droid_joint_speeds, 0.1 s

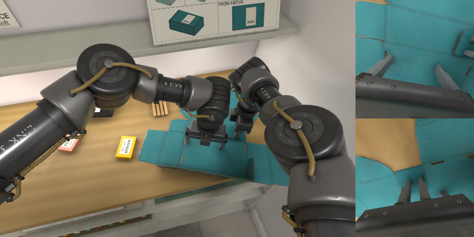R joints 92 -7 -126 32 -70 31 34, 672 -115 882, 0 0 -100, -98 -18 0, 19. L joints 97 -9 -119 66 -64 12 -3, 582 -13 876, 10 2 -99, 16 -99 0, 110. Torso joints 725. Base. Camera 226 -60 1471, 57 24 -79, 37 -93 -2

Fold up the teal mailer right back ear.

[-0.02, -0.02, -0.05, -0.05, 0.02, 0.04, -0.01, 0.82, 0.00, 0.00, 0.00, 0.00, 0.00, 0.00, 0.00, 0.00, 0.000, 0.000, 0.000, 0.00]
